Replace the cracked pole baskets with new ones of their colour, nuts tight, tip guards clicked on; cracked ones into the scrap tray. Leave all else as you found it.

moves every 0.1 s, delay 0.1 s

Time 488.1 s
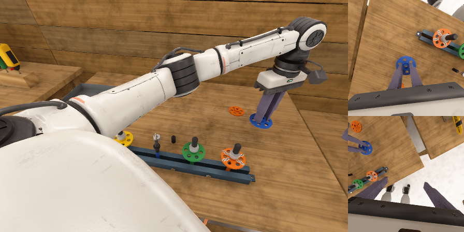C542 R593558288500600500566500424128e597503214 L573591350501600501406501467023e502543334 E549542

L454484491e453488526
L450494490e447486524
L448500488e447488519
Re500499500 L448502488e448488514
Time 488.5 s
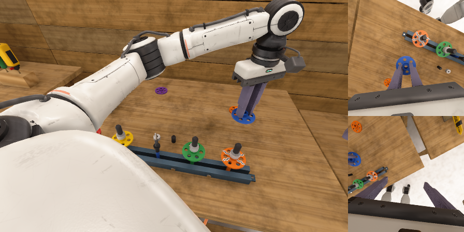C542 R593557288500600500566500424128e597503214 L552584346501600502406502467023e483538345 E549542

L448502488e449490509
L448502488e451497505
L448502489e453500501
L448502489
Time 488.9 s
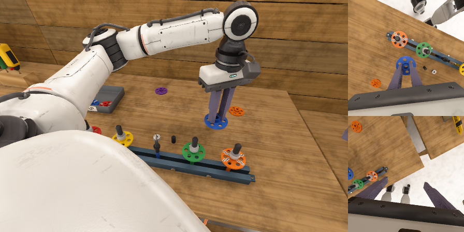C542 R593558288500600500565500424128e597503214 L530585341501600501406501467023e459535350 E549542

L449501489
L449501489
L449501489
L448501488
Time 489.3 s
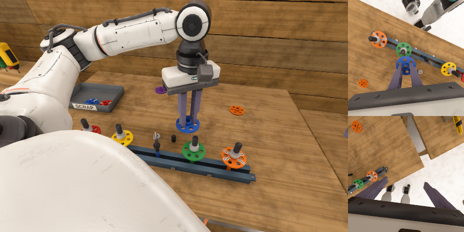C542 R593556288500600500566500424128e597503214 L510584337501600501406501467023e437535347 E549542

L451501489e451497479
L461501491
L473501494499500501500
L485501497
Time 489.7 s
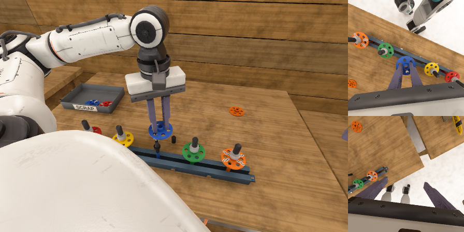C542 R593558288500600500566500424128e597503214 L489586332501600501406501467023e417536339 E549542

hold
hold
L500500500
hold
hold
